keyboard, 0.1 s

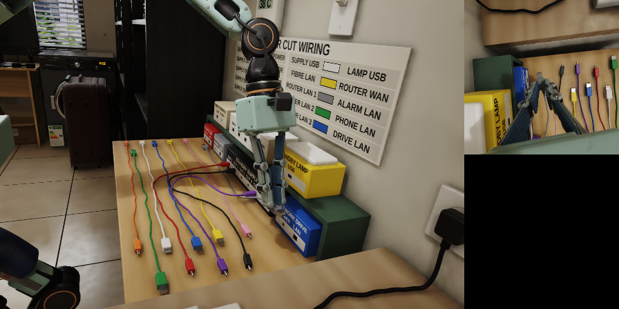R 99 275 518, 18 94 -28, -86 1 -51, 15. Camera 1129, 3 36 93, 100 -8 0

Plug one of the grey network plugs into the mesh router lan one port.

> a6 r17 w9 q4 x15
